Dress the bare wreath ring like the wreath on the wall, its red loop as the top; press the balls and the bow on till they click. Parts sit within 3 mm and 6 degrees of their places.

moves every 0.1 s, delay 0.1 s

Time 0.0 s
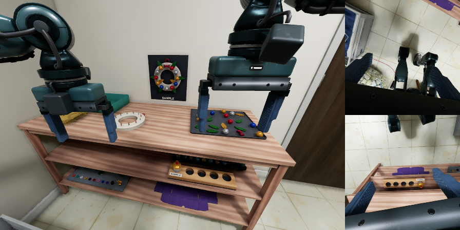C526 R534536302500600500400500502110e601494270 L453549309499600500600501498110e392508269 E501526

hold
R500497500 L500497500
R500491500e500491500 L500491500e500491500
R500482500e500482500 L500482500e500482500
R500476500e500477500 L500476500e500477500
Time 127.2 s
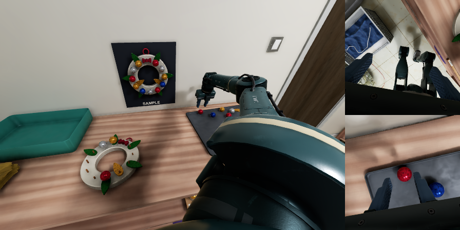C535 R554613431494597525598500522042e569545345 L407545240500600499565501576110e400504167 E450535

hold
hold
hold
R500515501
R500529501
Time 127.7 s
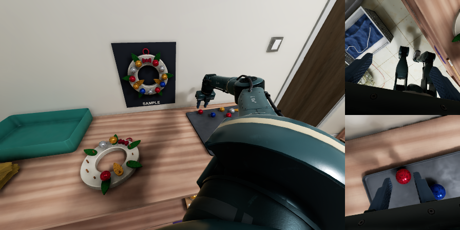C535 R554615432495597525598500520042e568546345 L407545240500600500565501576110e400504167 E450535

R499529501
R499520500
R500510500
hold
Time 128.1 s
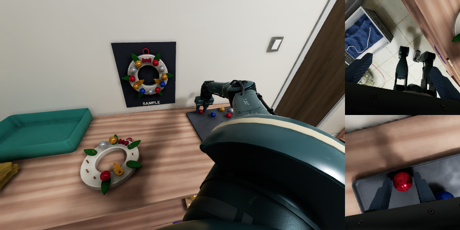C535 R554625432495597525598500520042e564550346 L407545240500600499565501576110e400504167 E450535

hold
R500499500500500500484
hold
hold
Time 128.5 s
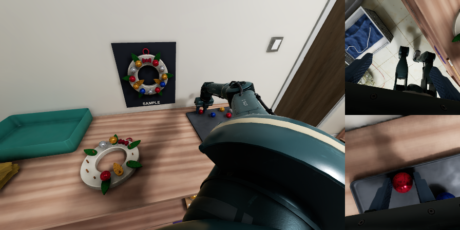C535 R554626432495597525598500520037e563551347 L407545240500600499565501576110e400504167 E450535

hold
hold
hold
R500490500
R500479500
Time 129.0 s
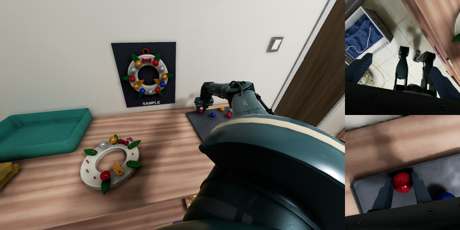C535 R554625432495597525598500521035e563550347 L407545240500600499565501576110e400504167 E450535

R498470498500499500500
R494466495500498500500
R484466487500497500500
R473471478500496500500
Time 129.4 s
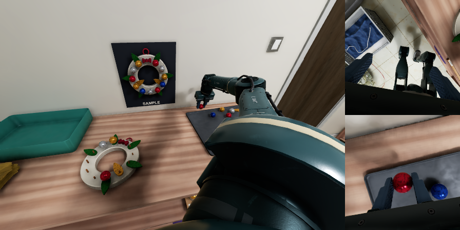C535 R552613430494597526597500522035e568546345 L407545240500600499565501576110e400504167 E450535

R464481471500495500500
R459490467499495500500
R456497465499495500500
R455499465499495500500
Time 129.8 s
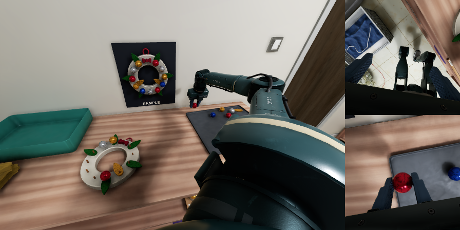C535 R536605418493597525596500529035e577544340 L407545240500600499565501576110e400504167 E450535

R456501465500495500500
R456501465500495500500
R456501465499495501500
R456500465499495501500
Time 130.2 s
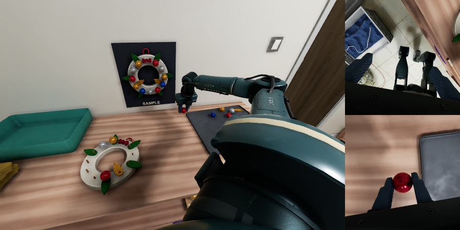C535 R518605403491596525593499535035e578544340 L407545240500600499565501576110e400504167 E450535

R456500465499495500500e487495507
R456500465500495500500e483493509 Le500497499
R456501464500495500500
R456500465500495500500
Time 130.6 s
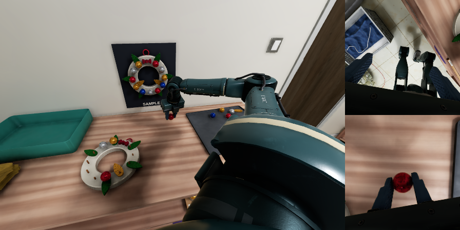C535 R499606389489596524591500542035e573543343 L407546240500600499565501576110e400504167 E450535

R456500465499495500500
R456500465499495500500e469495511
R456501465500495500500e466494511
R456499465500495500500e463494510
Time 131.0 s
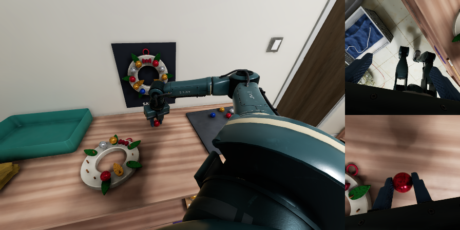C535 R481606374488597523587500548035e562541347 L407545240500600499565501576110e400503167 E450535

R456500465500495500500e461494508 Le499501500
R457501465500495501500e460495506
R461502468500496501500
R466502473500496500500
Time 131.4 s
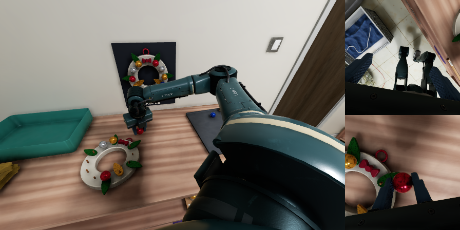C535 R463606359486596522584500555035e546539351 L407545240500600500565501576110e400504167 E450535

R475504480500497500500
R483505487
R492504494499499500500
hold
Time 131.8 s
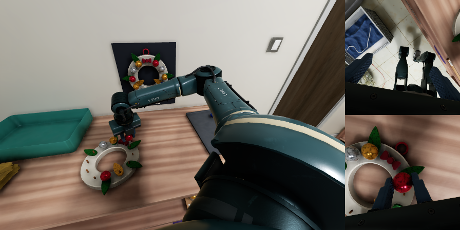C535 R453608351485597522582500557035e534539351 L407545240500600500565501576110e400504167 E450535

hold
hold
R500508500
R500515499
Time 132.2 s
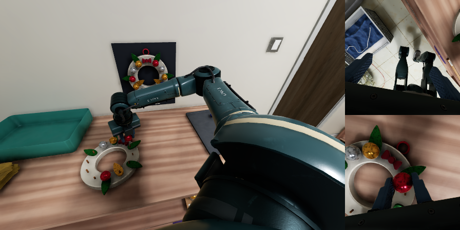C535 R453608351485597521582500558035e533539351 L407545240500600499565501576110e400504167 E450535

R500517500
R500514500
R500511500
R500508500
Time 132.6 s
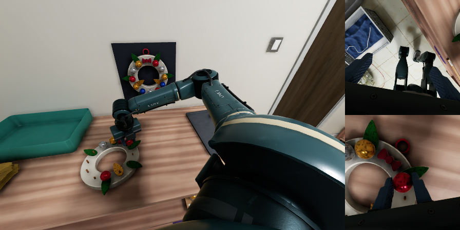C535 R453615351485597521582500558035e532542351 L407545240500600499565501576110e400504167 E450535

R500508500
R500509500
hold
hold
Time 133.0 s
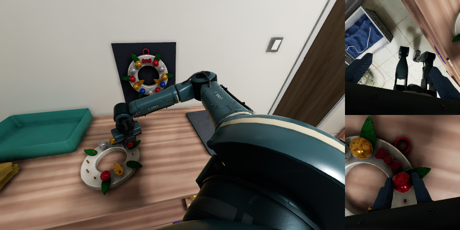C535 R453618351485597521582500558035e532543351 L407545240500600499565501576110e400504167 E450535

R500500500
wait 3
R500500500500500500510
R500500500500500500508
hold
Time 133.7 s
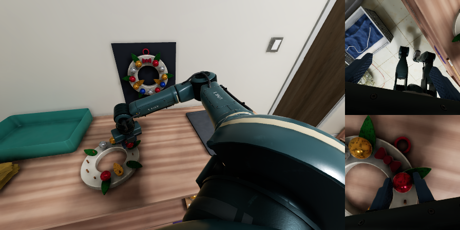C535 R453618351485597521582500558044e531544351 L407545240500600499565501576110e400504167 E450535

hold
R500498500
R500490500
R500482500e503490500
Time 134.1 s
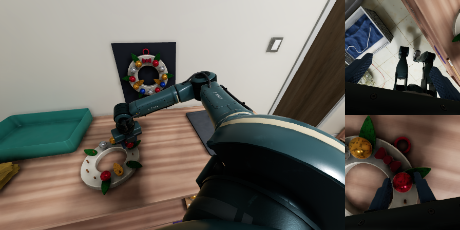C535 R453618351485597521582500558043e531544351 L407545240500600499565501576110e400504167 E450535

R500484500496500498500e500491500
R501491499492500494500e494494499 Le500501500
R501496499489500492500
R501495499488500491500
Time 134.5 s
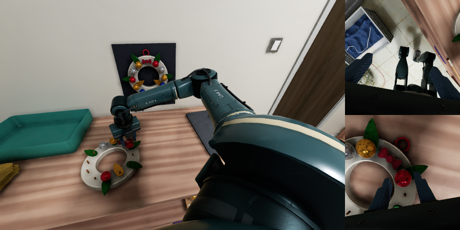C535 R453613351489598516582500558043e531541351 L407546240500600499565501576110e400504167 E450535

R500494499490500493500
R500497498493500495500
R500499499496500497500
hold
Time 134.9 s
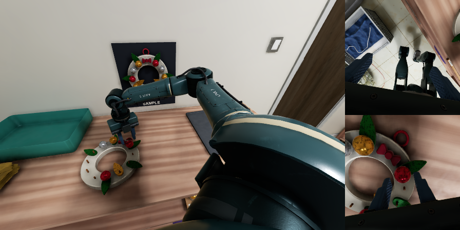C535 R453610351500600501582500558043e527540351 L407545240500600500565501576110e400504167 E450535

hold
R500500500500500500460
R500500500500500500460
R500500500500500500460
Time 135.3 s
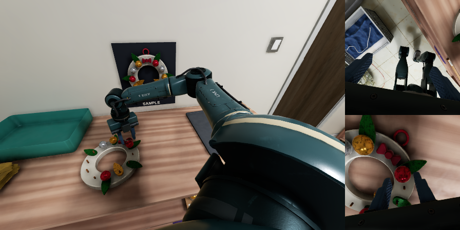C535 R453610351500600500582500558038e526540351 L407545240500600499565501576110e400504167 E450535

R500500500500500500467
hold
hold
hold
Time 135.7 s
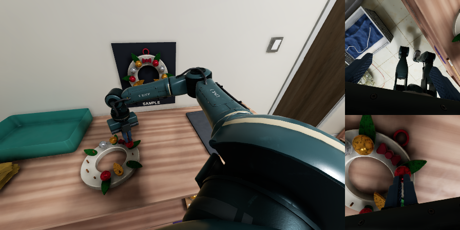C535 R453610351500600500582500558002e526540351 L407545240500600499565501576110e400504167 E450535

hold
hold
R500503500
R500505500
R500508500
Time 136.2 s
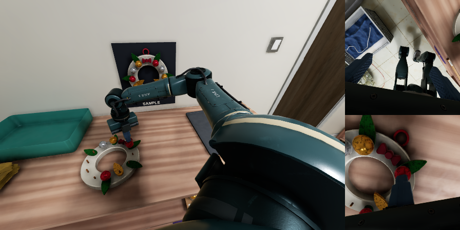C535 R453611351500600500582500558000e526541351 L407545240500600499565501576110e400504167 E450535

R500509500
R501512500
R501515500500500500500
R501516500
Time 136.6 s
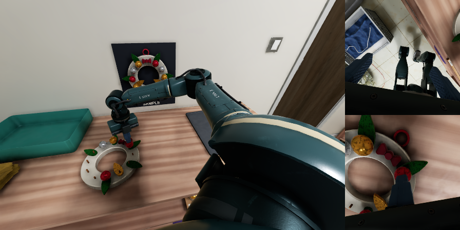C535 R453612351500600500582500558000e526541351 L407545240500600500565501576110e400504167 E450535

hold
hold
R501504500
R501495500
R501493500
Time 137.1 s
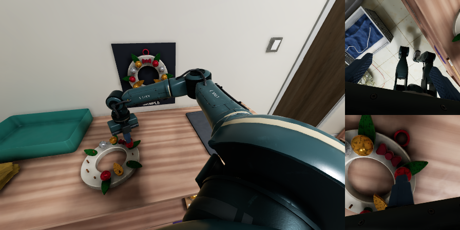C535 R453612351500600501582500558000e526541351 L407545240500600500565501576110e400504167 E450535

R501493500
R506492501
R513490504
R527492507499498499500
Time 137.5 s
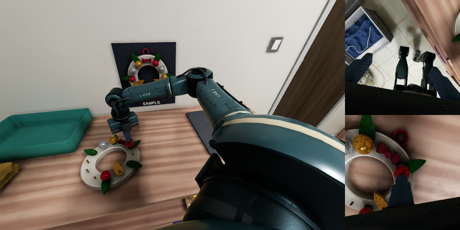C535 R454609351500600500582500558000e528540351 L407545240500600500565501576110e400504167 E450535

R541497510498495499540
R551500512497492498540
R555500513497491497540
R556500514497490497500
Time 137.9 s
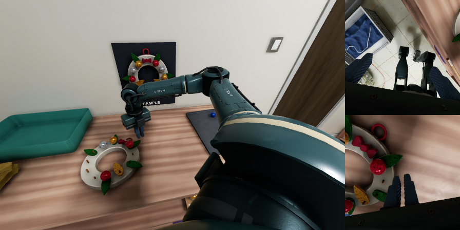C535 R470607355501600498578500563013e542540351 L407545240500600500565501576110e400504167 E450535

R557500514497490497500
R557501514497490497500
R556500513497490496500
R556500514497490496500
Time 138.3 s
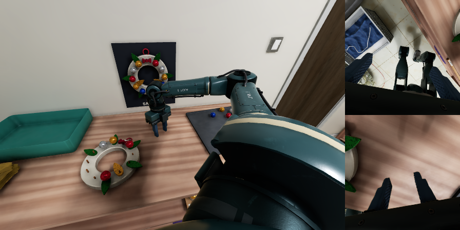C535 R493607360506600494568500574044e562542347 L407545240500600500565501576110e400504167 E450535

R556500514497490496500
R557500514497490496500
R557500514498490496500
R557500514498490496500
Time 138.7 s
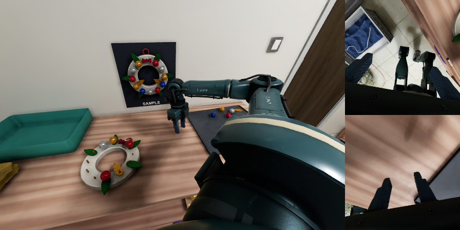C535 R517607366512599491556500583044e578544340 L407545240500600500565501576110e400504167 E450535

R557500514498490496500
R557500514498490496500e523506479
R557500514498490496500e521507479
R556500515499490496500e518508481
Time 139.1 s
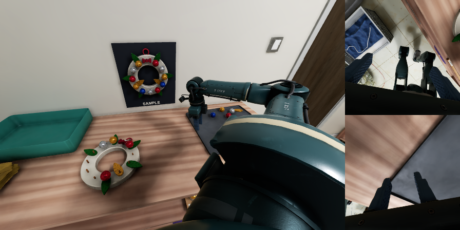C535 R541607372519598491544500590044e589546331 L407545240500600500565501576110e400504167 E450535

R556500515499489496500
R557501514499489495500
R557500514499490495500
R557500515499490495500
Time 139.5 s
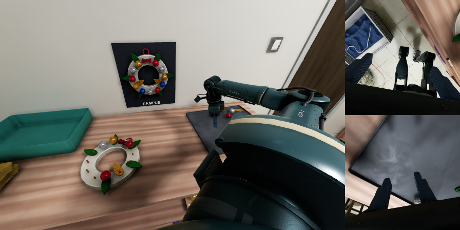C535 R565607378525596492530500595044e597548323 L407545240500600500565501576110e400504167 E450535

R556500515499490496500e508502489
R556500515499490496500e507501490
R556500515500489496500e506502491
R557499515500489495500
